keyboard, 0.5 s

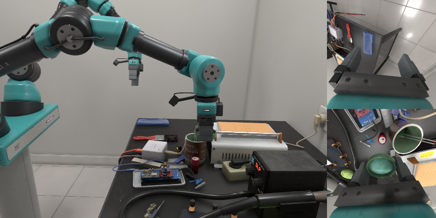R 132 308 695, 4 100 -1, 14 0 99, 66. L -158 281 1306, 0 86 -50, -1 50 86, 94. Camera 460, 0 32 95, 100 -1 0

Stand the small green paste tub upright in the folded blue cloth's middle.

R> a46 r7 w111 x3
